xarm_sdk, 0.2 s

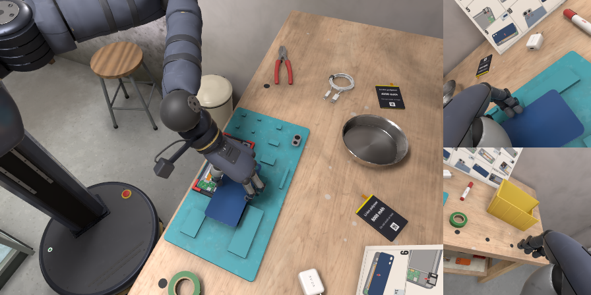R 373 14 280, 0 0 -100, 100 0 0, 96, tips 15 -12 123, 21 106 124, 4 106 125, -13 107 122, -28 104 102. L 495 392 51, 1 0 -100, -91 -41 -1, 57, tips 15 -9 125, 24 -79 126, 6 -82 125, -10 -41 60, -22 -41 54. Base. Camera 700 217 616, -45 33 -83, 66 75 -6
right.set_servo_cartesian([373.0, 13.5, 280.4, -179.9, -0.1, 90.0])
right.set_gripper_position(850)
right.move_thumb(14.9, -12.0, 123.1)
right.move_index(21.1, 105.6, 124.2)
right.move_middle(3.9, 106.3, 125.3)
right.move_ring(-12.6, 106.7, 121.6)
right.move_little(-28.2, 104.4, 102.2)
left.set_servo_cartesian([495.2, 392.2, 51.4, -179.6, 0.0, -66.0])
left.set_gripper_position(502)
left.move_thumb(14.8, -8.9, 124.8)
left.move_index(23.5, -79.3, 125.7)
left.move_middle(6.3, -82.0, 125.0)
left.move_ring(-9.6, -41.1, 60.3)
left.move_little(-21.6, -40.7, 54.5)
base.move(0.0, 0.0, 0.0)

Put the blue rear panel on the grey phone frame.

right.set_servo_cartesian([373.1, 13.3, 280.3, -180.0, -0.1, 90.0])
left.set_servo_cartesian([453.0, 410.8, 51.2, -179.8, 0.0, -66.3])
left.set_gripper_position(371)
left.move_thumb(15.2, -13.7, 124.8)
left.move_index(23.3, -77.2, 125.6)
left.move_middle(6.3, -79.7, 124.5)
left.move_ring(-9.7, -41.2, 60.1)
left.move_little(-21.3, -40.7, 54.4)
base.move(0.2, 0.0, 0.0)
